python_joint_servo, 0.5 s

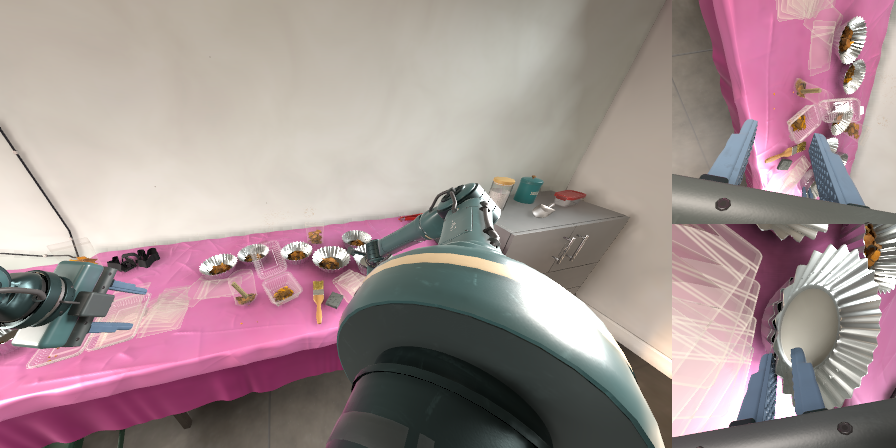R joints 4 91 -53 81 -138 34 11, 303 -727 62, 22 -56 -80, 32 -73 60, 15. L joints 67 1 -54 76 -122 80 -94, 546 -122 299, 26 -53 -81, 35 -73 59, 50. Torso joints 421. Camera 76 -77 634, 45 -74 -49, -85 -52 0
right.servo_j([0.071, 1.588, -0.917, 1.410, -2.414, 0.593, 0.190])
right.gripper.move(0.015)
left.servo_j([1.176, 0.014, -0.938, 1.331, -2.121, 1.395, -1.638])
left.gripper.move(0.050)
torso.move(0.421)

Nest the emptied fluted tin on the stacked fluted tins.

right.servo_j([0.066, 1.635, -0.926, 1.470, -2.418, 0.603, 0.231])
right.gripper.move(0.022)
